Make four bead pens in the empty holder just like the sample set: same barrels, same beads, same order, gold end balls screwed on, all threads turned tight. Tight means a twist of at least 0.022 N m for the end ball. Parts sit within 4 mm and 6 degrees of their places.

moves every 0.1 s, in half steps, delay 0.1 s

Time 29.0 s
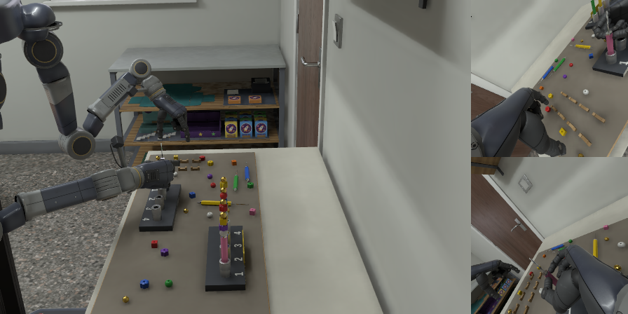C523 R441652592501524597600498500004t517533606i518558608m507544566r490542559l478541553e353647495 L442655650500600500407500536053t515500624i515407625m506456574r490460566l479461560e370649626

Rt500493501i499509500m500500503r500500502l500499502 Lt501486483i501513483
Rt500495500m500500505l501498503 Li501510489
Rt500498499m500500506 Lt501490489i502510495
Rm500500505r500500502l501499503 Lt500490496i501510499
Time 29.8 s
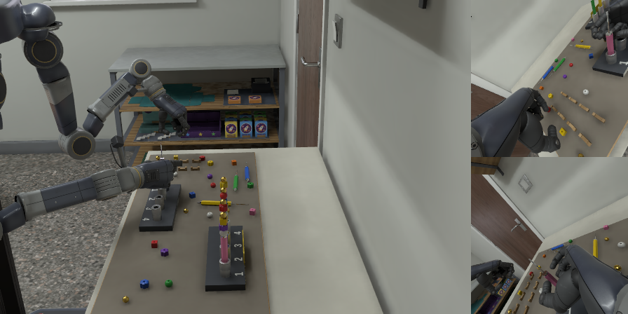C523 R441652592501524597600498500015t518526606i517568608m507544574r490542563l479539558e353647495 L442655650500600500407500536014t517473607i517432608m506456574r490460566l479461560e370649626

Lt500502500i500503500m500501500r500499500l500500499
Rr500499501 Lt500498500m500500501l500500501
Rr500499501 Lt501499500i500501501m500500501r500500501l500500501
Lt501491497i502508497m500500498r500500498l500500499
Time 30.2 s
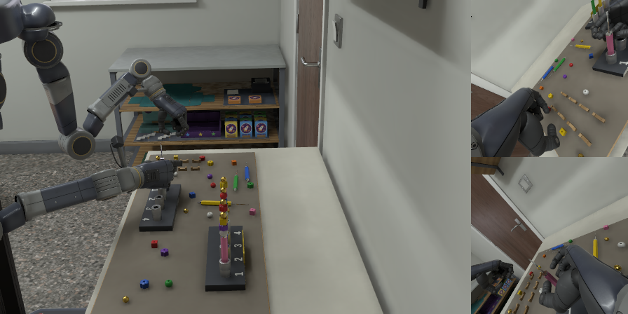C523 R441652592501524597600498500015t518526606i517568608m507544574r490541565l479539559e353647495 L442655650500600500407500536011t517472606i518436608m506457574r490459566l479461560e370649626

Rr500499501 Lt500498499i500502499m500499500r500501500l500500499
Lt500500501i499498501m500500501l501500500
Ll500500501
R497498495 L502500498
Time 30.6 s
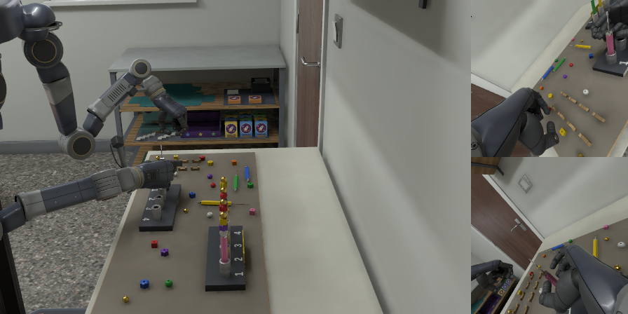C523 R441652592501524597600498500015t518526606i517568608m507544574r490540566l479539559e353647495 L442655650500600500407500536009t517470606i518437608m506457574r490460566l479461559e370649626

R498498489 L509500496498498500500
R499498475498500500500 L518504491496496501500
R500498459494500501500 L531508487493494503500
R499494443488500500500e491486462 L542510483489492502500
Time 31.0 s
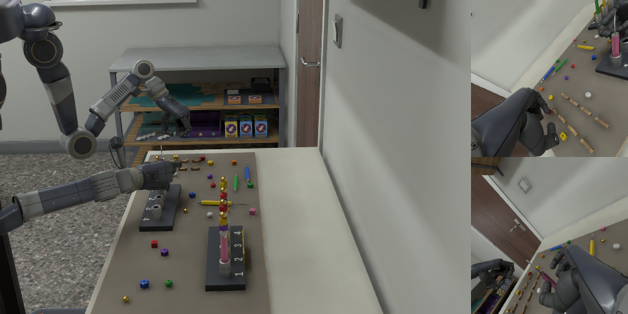C523 R441652587501527596600498500015t518526606i517568608m507544574r490540566l479539559e352645491 L446656648499600497406500534010t517471607i518436608m506457574r490460566l478461560e372648626

R500488427480500500500e487484461 L550510481490492500500
R501484417471500501500e481484470 L555512480490490500500
R502482411465500500500e484486477 L557512480487488502500
R501482409464500499500e490486476 L555512480487490502500
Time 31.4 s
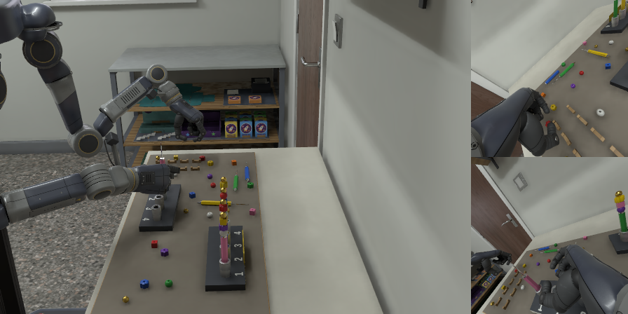C523 R442650569501546589600498500015t518526606i517568608m507544574r490540566l479539559e348642483 L459659643498599488404501526010t517471607i518436608m506457574r490460566l478461560e378647627

R501482411464500499500e499486473 L554512482488490500500
R501482411463498501500e508484469 L557512480488490500500
R501482411461498501500e513480464 L557512480487490502500
R502482411462500499500e516474456 L557514480489488502500
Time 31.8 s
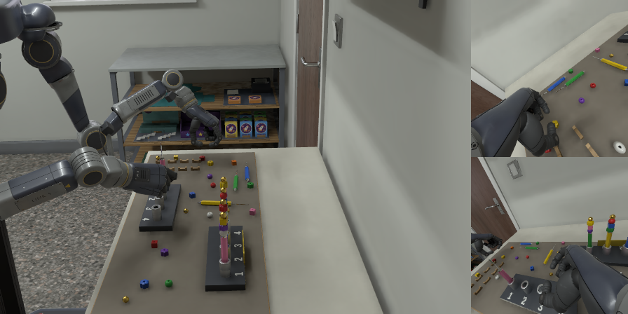C523 R442647548501569572600499500015t518526606i517568608m507544574r490540566l479539559e349638476 L471662638497597478402502519010t517471607i518436608m506457574r490460566l478461560e385644628

R502482411464500499500e517468450 L554514482490488500500
R502482413464500499500e518462448 L554512482488490500500
R500484413463498501500 L554512482487490502500
R500484413463498501500 L555512480487490502500
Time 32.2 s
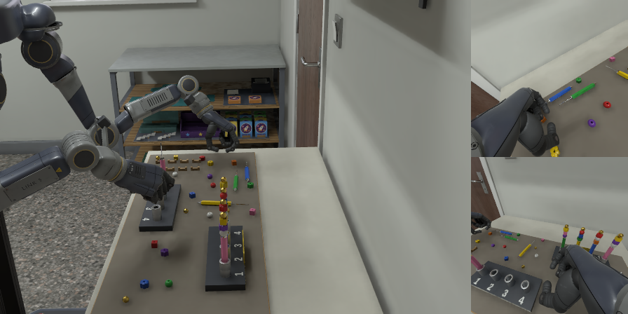C523 R443644527500587550600499501015t518526606i517568608m507544574r490540566l479539559e352629465 L484665634497595469401501511010t517471607i518436608m506457574r490460566l478461560e392641628

R502484413464500499500 L557512480488488500500
R502484413462500499500 L552514483490488500500
R502484413461500501500e508476477 L546516484490490500500
R502486415463500501500e507494495 L537518487492492500500
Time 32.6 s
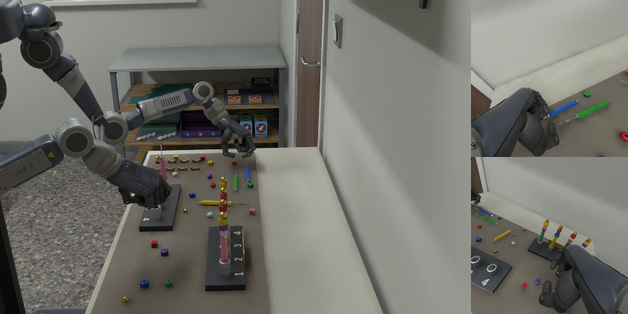C523 R443641506500597523600499501015t517526606i517568608m507544574r490540566l479539559e353621457 L496668629499592460400500503010t517471607i518436608m506457574r490460566l478461560e399637628

R501488421465500500500e504498499 L526518491494494501500
R500490435472500499500e503490493 L515516495
R500492455482500501500e503494494 L504512499
R499496475488500500500e506502503 L500506500
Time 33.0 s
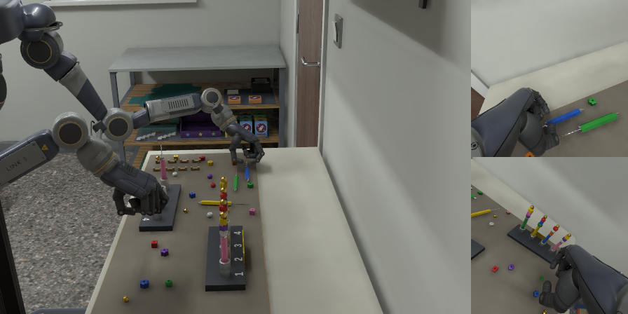C523 R444639491500600503600500501015t517526606i517568608m507544574r490540566l479539559e353620456 L501672627499591458400499500010t517471607i518436608m506457574r490460566l478461560e402635628

R498498491e506504503 L498502502
hold
hold
hold
hold
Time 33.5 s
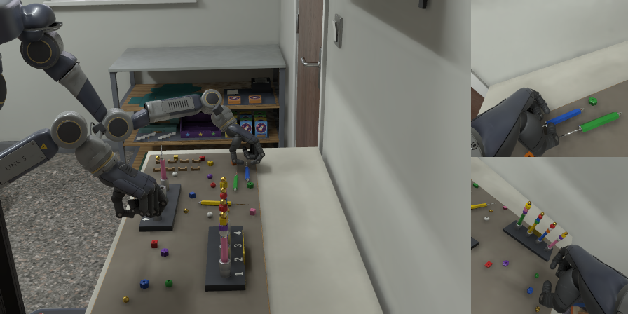C523 R444639489500600500600500501015t517526606i517568608m507544574r490540566l479539559e354621457 L501672627500591458400500500010t517471607i518436608m506457574r490460566l478461560e401635628

hold
R497500504
L498498502
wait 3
L498506502
L498512502
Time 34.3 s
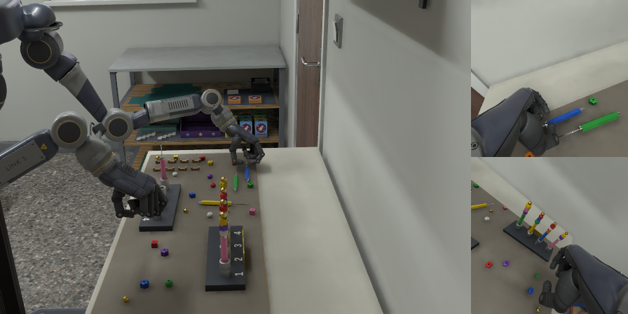C523 R444639490500600500600500501015t517526606i517568608m507544574r490540566l479539559e354621457 L500672628500591458400500500010t517471607i518436608m506457574r490460566l478461560e401635628

L498520502500498500500
L498522502
L498520502
L498512502
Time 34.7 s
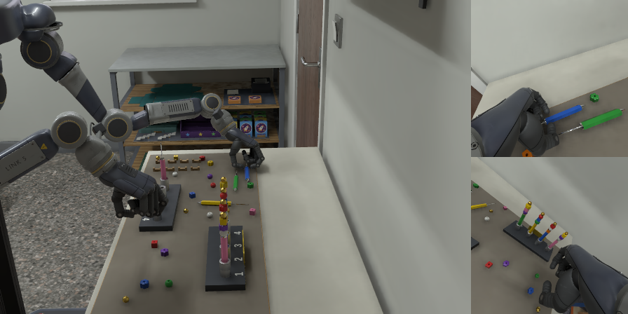C523 R444639490500600500600500501015t517526606i517568608m507544574r490540566l479539559e354621457 L500677628500591458400500500010t517471607i518436608m506457574r490460566l478461560e401636628

L498506502
hold
R500498502
Li500499500
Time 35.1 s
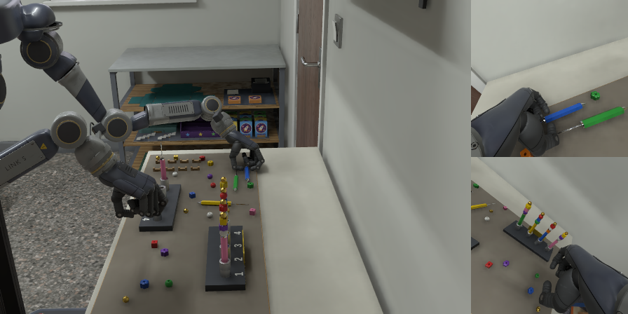C523 R444639489500600500600500501015t517526606i517568608m507544574r490540566l479539559e354621457 L500678628500591458400500500010t518471606i518436608m506457574r490460566l478461560e401636628

Lt500496500i501504500
Lt500495500i501505500
L498502500
Li500505500
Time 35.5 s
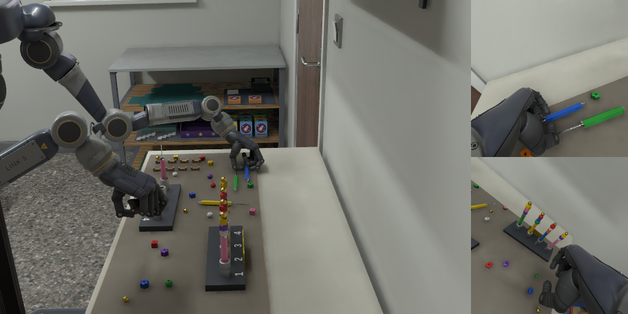C523 R444639490500600500600500501015t517526606i517568608m507544574r490540566l479539559e354621457 L500678628500591458400500499005t518468606i518439608m506457574r490460566l478461560e401636628

Li500505500
Lt499500500i500501500
Lt500500499i500502499m500500499
Lt500497497i501503497m500500497r500500497l501500498
Lt500495497i501505497
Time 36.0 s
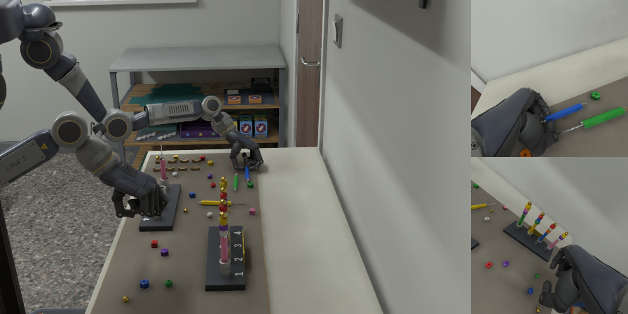C523 R444639490500600500600500501015t517526606i517568608m507544574r490540566l479539559e354621457 L501678628500591458400500499003t518467606i518442608m506457573r490460566l478461559e401636628

L498498502t500496498m500500497r500500497l501499497
L498492502t500497499i500504499m500500497r500500497l501499497
L498484500500500498500t500499500i500503500m500500497r500500497
L494474497m500500497r500500497l500500498
